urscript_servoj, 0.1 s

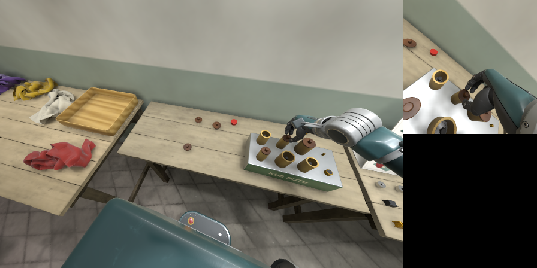R joints 74 66 -80 117 57 -61 45, 534 -204 167, 0 0 -100, 98 21 0, 23, tips 15 27 124, 23 66 125, 6 66 125, -10 41 64, -21 39 58. Torso joints 709. Base. Camera 120 21 619, 53 21 -82, 36 -93 0
servoj([1.2929, 1.1570, -1.3880, 2.0346, 0.9968, -1.0579, 0.7789])
rq_move(193)
set_thumb([0.015, 0.027, 0.124])
set_index([0.023, 0.066, 0.125])
set_middle([0.006, 0.066, 0.125])
set_ring([-0.010, 0.041, 0.064])
set_little([-0.021, 0.039, 0.058])
set_torso([0.709])
set_base([0.000, 0.000, 0.0000])

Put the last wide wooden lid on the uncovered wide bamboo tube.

servoj([1.3337, 1.1145, -1.3614, 2.0324, 1.0399, -1.1163, 0.7664])
rq_move(188)
set_index([0.024, 0.067, 0.125])
set_ring([-0.010, 0.040, 0.066])
set_little([-0.021, 0.039, 0.059])
